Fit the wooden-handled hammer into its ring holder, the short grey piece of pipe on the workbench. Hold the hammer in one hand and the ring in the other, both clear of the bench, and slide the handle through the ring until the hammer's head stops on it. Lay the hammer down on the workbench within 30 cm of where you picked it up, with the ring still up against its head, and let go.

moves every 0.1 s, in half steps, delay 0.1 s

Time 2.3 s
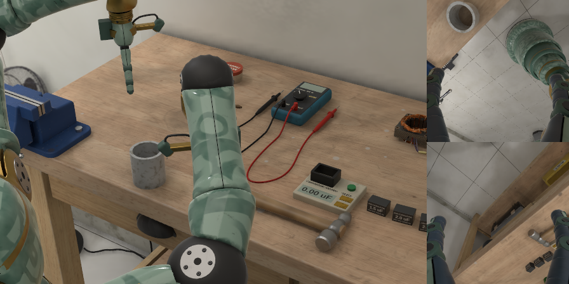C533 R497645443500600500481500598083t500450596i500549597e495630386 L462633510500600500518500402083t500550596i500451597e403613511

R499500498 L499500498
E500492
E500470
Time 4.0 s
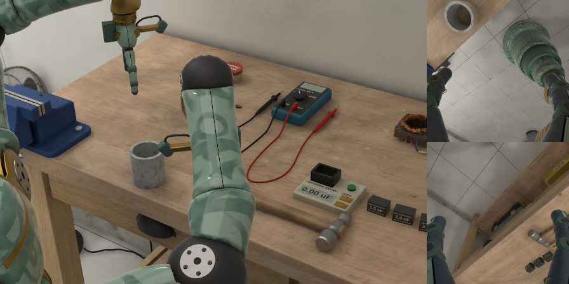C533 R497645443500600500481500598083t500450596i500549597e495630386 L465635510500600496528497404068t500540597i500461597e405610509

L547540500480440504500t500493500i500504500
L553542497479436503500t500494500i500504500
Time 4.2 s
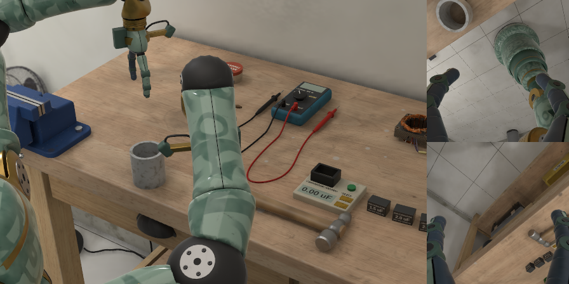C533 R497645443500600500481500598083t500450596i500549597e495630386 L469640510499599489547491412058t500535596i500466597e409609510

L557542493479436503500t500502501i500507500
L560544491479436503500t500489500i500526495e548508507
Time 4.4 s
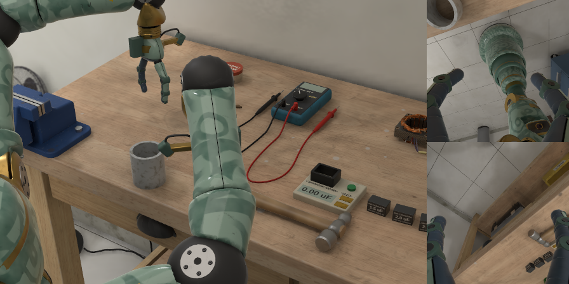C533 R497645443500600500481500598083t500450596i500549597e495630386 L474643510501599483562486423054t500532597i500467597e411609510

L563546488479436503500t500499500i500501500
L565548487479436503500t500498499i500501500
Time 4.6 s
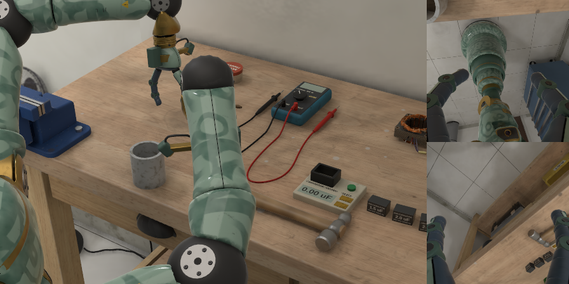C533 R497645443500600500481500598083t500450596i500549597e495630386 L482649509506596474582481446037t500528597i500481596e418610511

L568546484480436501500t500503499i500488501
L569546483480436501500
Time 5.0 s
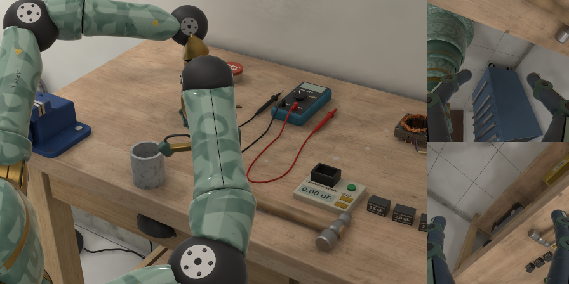C533 R497645443500600500481500598083t500450596i500549597e495630386 L498660506518592465597478493048t500530596i500471597e429611510

L576550478479436503500
L576548475479436503500
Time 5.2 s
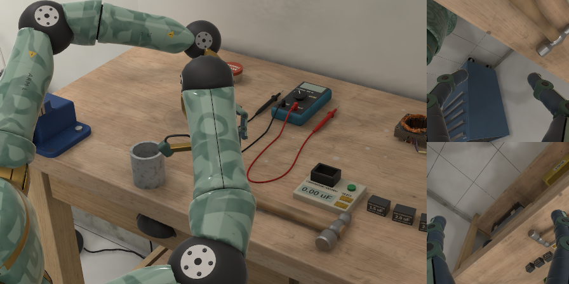C533 R497645443500600500481500598083t500450596i500549597e495630386 L506665504526589463596480518049t500530596i500470597e436612509

L577550474479436503500
L580550474479438503500e568532487
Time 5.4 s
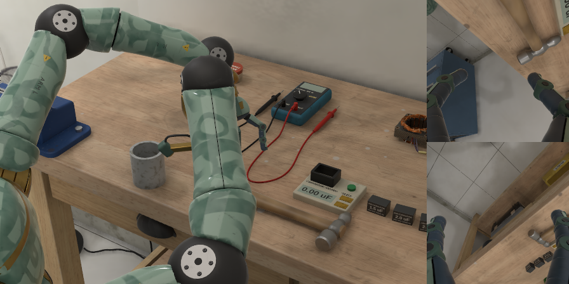C533 R497645443500600500481500598083t500450596i500549597e495630386 L515671501533587463589484542050t500530596i500470597e442614507

L579548472480440501500e563542491
L573544475482444500500e559540486
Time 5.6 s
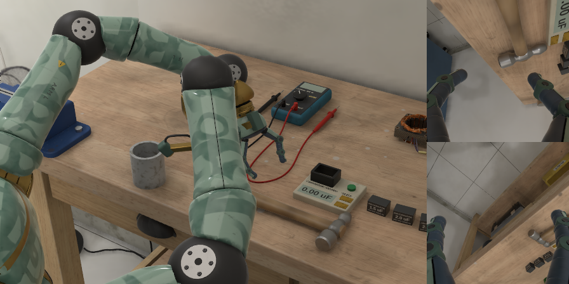C533 R497645443500600500481500598083t500450596i500549597e495630386 L522675499539585464581487558050t500530596i500470597e446616506

L554534480486456502500e550528481
L535522486490470501500e535522486
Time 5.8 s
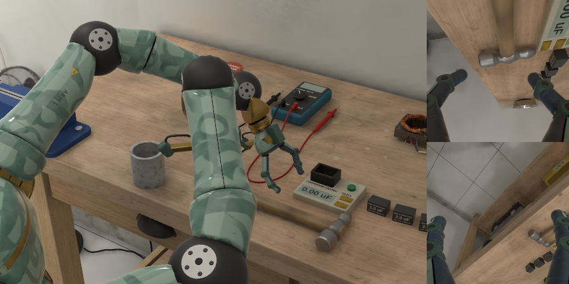C533 R497645443500600500481500598083t500450596i500549597e495630386 L530680496546582467567492574050t500530596i500470597e452620505

L516508491494486500500
hold
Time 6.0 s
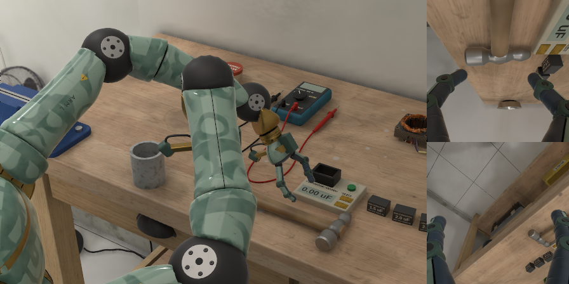C533 R497646443500600500481500598083t500450596i500549597e495630386 L535683495550581470556496582050t500530596i500470597e456622503

hold
hold
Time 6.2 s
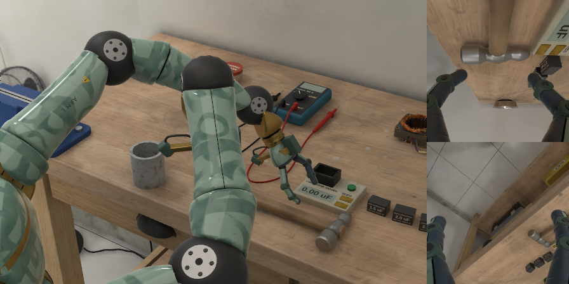C533 R497645443500600500481500598083t500450596i500549597e495630386 L535683495550581469556497583050t500530596i500470597e456622503

hold
L497498497
L496496495
L495496494
hold
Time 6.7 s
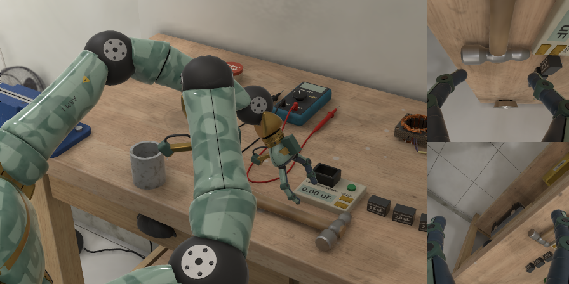C533 R497645443500600500481500598083t500450596i500549597e495630386 L535683495550581469556497583050t500530596i500470597e455622503

hold
hold
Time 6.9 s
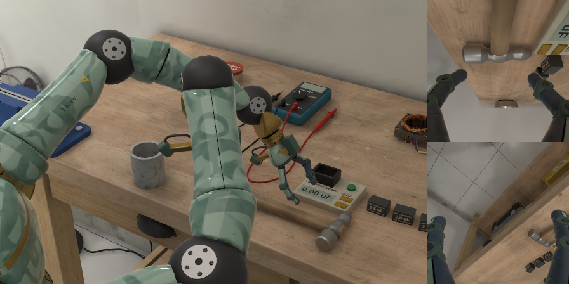C533 R497645443500600500481500598083t500450596i500549597e495630386 L535683494550581469556497583050t500530596i500470597e455622503

L499510498t500496500i500506500
L502526499501498502500t500483497i500524495
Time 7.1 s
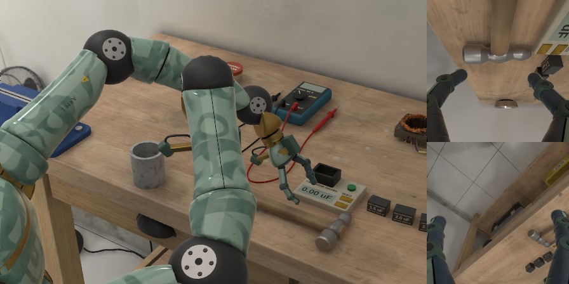C533 R497645443500600500481500598083t500450596i500549597e495630386 L535684495550581469556497583048t500530596i500471597e456622503

L507540496t500492499i500511499
L512548492t500502500i500497500
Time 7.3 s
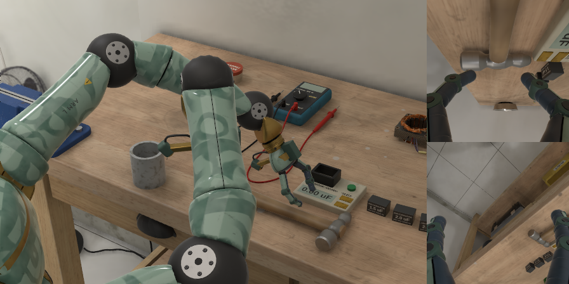C533 R497645443500600500481500598083t500450596i500549597e495630386 L536688494549582470556497583024t500519595i500485595e458624503

L512544492502500499500i500489502
L509536492
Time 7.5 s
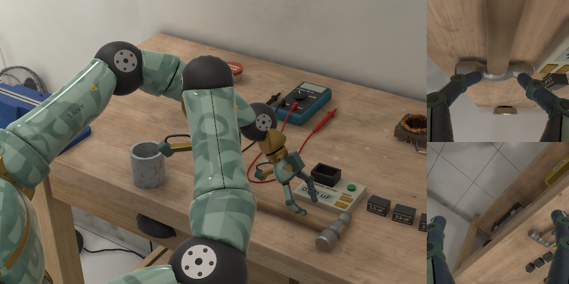C533 R497645443500600500481500598083t500450596i500549597e495630386 L538694494549582470556497583036t500525596i500478596e460628503

L504526492
L500518494
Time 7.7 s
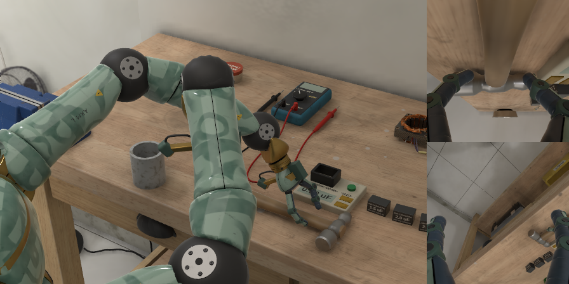C533 R497645443500600500481500598083t500450596i500549597e495630386 L538697493550582470556496583041t500526596i500474597e461630502

hold
hold
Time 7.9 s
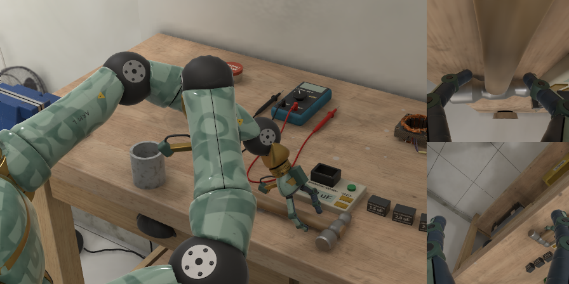C533 R497645443500600500481500598083t500450596i500549597e495630386 L539698493550582470556496583041t500526596i500474597e462631502

hold
Rt500508500i500488500 Lt500495500i500505500
Rt500512500
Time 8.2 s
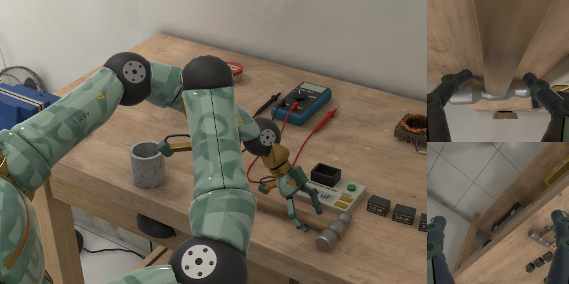C533 R497645443500600500481500598083t500451597i500549597e495630386 L538698493550582470556496583041t500526596i500474597e462631502

Rt500511499i500490499 Lt500495500i500505500
Rt500509499i500490499 Lt500495500i500505500
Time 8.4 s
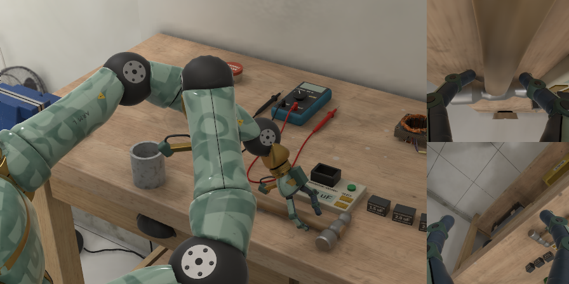C533 R497645443500600500481500598065t500461597i500537597e495630386 L538698493550582470556496583033t500522596i500478597e462631502

Rt500507500i500496500 Lt500495500i500505500
Rt500506500i500495500 Lt500495500i500505500
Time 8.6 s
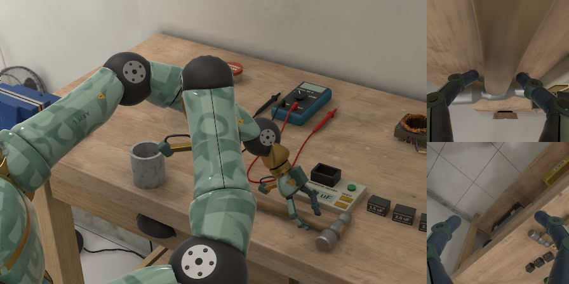C533 R497645443500600500481500598058t500465596i500534597e495630386 L538698493550582470556496583029t500520596i500480597e462631502

Rt500501501i500494500 Lt500495500i500505500
Rt500509500i500475495 Lt500497500i500505500
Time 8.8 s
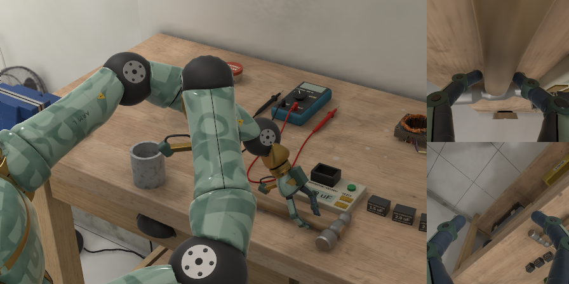C533 R497645443500600500481500598052t500469596i500532597e495630386 L538698493550582470556496583023t500517596i500483597e462631502

Rt500501500i500499500 Lt500501500i500505500
Ri500503500 Lt500487495i500518492
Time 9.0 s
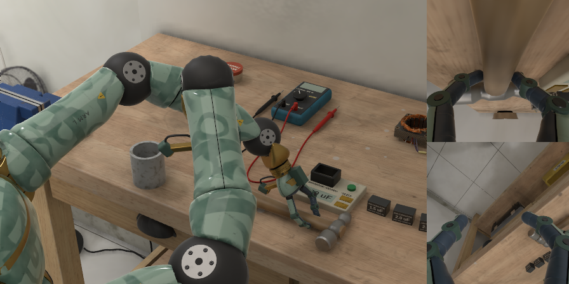C533 R497645443500600500481500598035t500473597i500519595e495630386 L538698493550582470556496583022t500517597i500484597e462631502

Rt500498500i500511502 Lt500475486i500533478
Lt500468477i500539464
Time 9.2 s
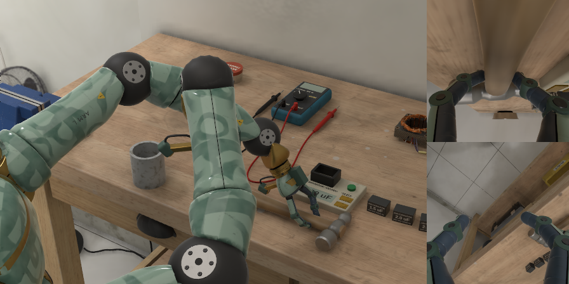C533 R497645443500600500481500598046t500470597i500527597e495630386 L538698493550582470556496583018t500515596i500486596e462631502

R498500501503500500500i500503500 L497494497i500538466
R502504509508500501500 L496488498t500469478i500538466
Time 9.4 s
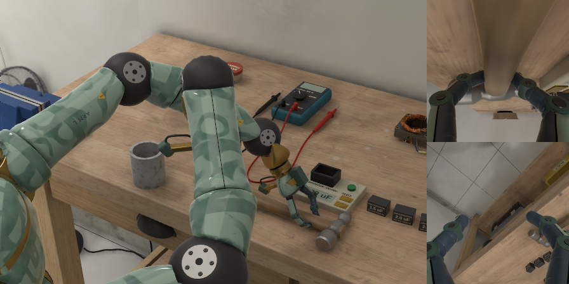C533 R497645443500600500481500598048t500470597i500529597e495630386 L539698493550582470556496583017t500514595i500486596e462631502

R505512522517500501500e500498494 L493476498500502500500t500470479i500538465
R509522535527500504500e502496493 L490464501
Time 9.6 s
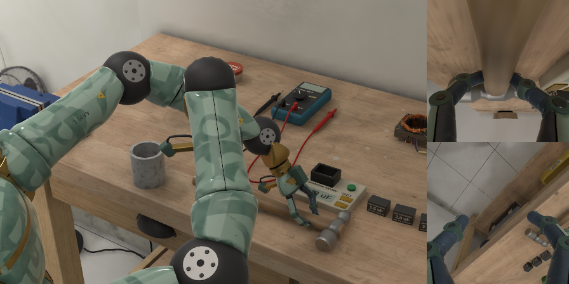C533 R498646445499600504481496598048t500471597i500529597e496630386 L538697493549582470556496583017t500514595i500486596e462630502

R512528545534500506500e505510493 L485454504499502498500
R517532554541500505500 L478446508499504498500
